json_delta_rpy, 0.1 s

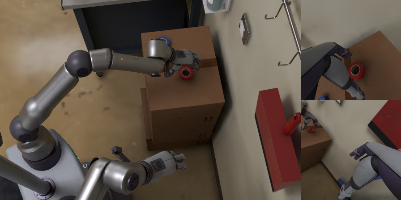R 395 -212 1186, 0 0 -100, 100 0 0, 106, tips 16 -12 136, 28 115 137, 5 116 138, -18 116 134. L 713 171 900, 0 0 -100, -99 16 0, 106, tips 17 12 136, 28 -115 137, 5 -116 138, -18 -116 134. Camera 282 -422 2342, 15 34 -93, 89 -46 -2

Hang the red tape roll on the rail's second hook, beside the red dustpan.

{"left": {"position": {"x": 0.0, "y": -0.1, "z": -10.8}}}
